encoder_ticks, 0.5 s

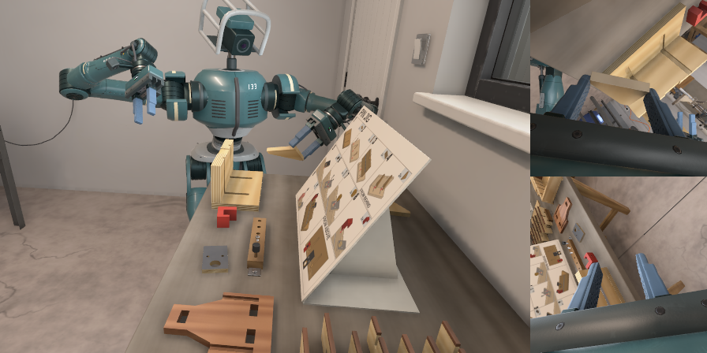R joints 123 78 -89 131 82 -84 -77, 428 -301 1048, 70 0 -71, -55 -64 -54, 45. L joints 76 57 -64 105 117 -70 71, 454 130 944, 4 -74 -68, 43 -60 68, 69. Torso joints 263. Base. Camera 1361 -238 1240, -89 26 -37, 27 96 5
3448,2935,1039,3537,2976,1090,1177,45,2915,2691,1324,3242,3384,1254,2858,69,263,0,0,2048

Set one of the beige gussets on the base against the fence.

3447,2935,1039,3537,2976,1090,1177,45,2879,2639,1318,3035,3597,1103,2999,59,263,0,0,2048
